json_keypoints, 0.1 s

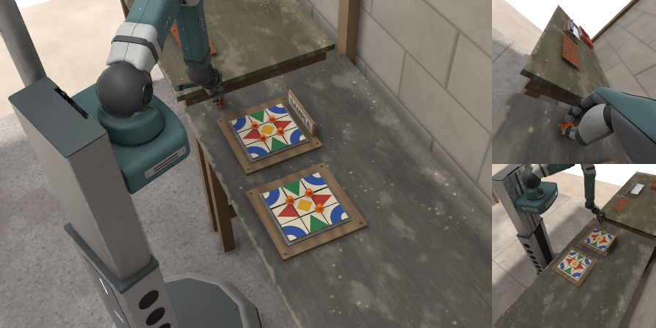R 475 263 40, 8 -9 -99, 76 65 0, 6, tips 16 36 124, 24 56 125, 6 57 125. Base. Camera -341 -928 1340, 40 53 -75, 74 -67 -7
{"arm": {"points": [466.0, 274.0, 159.1, 465.5, 255.1, 39.9, 485.0, 271.6, 40.0], "thumb": [15.6, 36.2, 124.1], "index": [23.9, 56.2, 125.1], "middle": [6.2, 57.2, 125.4]}, "base": [0.0, 0.0, 0.000]}

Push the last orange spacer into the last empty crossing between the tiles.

{"arm": {"points": [471.2, 267.9, 175.6, 466.8, 257.9, 55.7, 483.3, 269.1, 55.8], "thumb": [15.6, 42.2, 121.9], "index": [23.0, 54.2, 124.1], "middle": [5.7, 53.4, 123.4]}}
